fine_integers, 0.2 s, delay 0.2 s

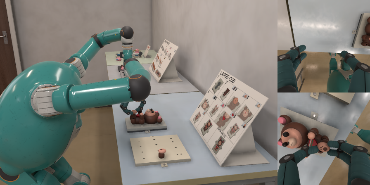R 401 18 78, 0 1 -100, -88 -48 0, 19, tips 0 -20 129, 12 17 131, -12 16 130. L 386 293 194, 0 0 -100, 9 -100 0, 94, tips 0 56 146, 12 -55 147, -12 -55 147. Base. Camera 371 -1196 596, 4 95 -32, 100 -5 -2
40131,1771,7800,-26971,16000,21,1929,0,-2021,12873,1151,1678,13055,-1152,1559,13050,38558,29278,19416,31378,1442,74,9400,0,5599,14552,1151,-5512,14697,-1151,-5510,14707,0,0,0

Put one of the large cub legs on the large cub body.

40294,1731,7803,-26968,16001,27,437,0,-1717,12850,1152,1326,12892,-1151,1275,12953,38555,29264,19422,31378,1442,75,9447,0,5678,14550,1151,-5547,14693,-1151,-5499,14682,18,15,2
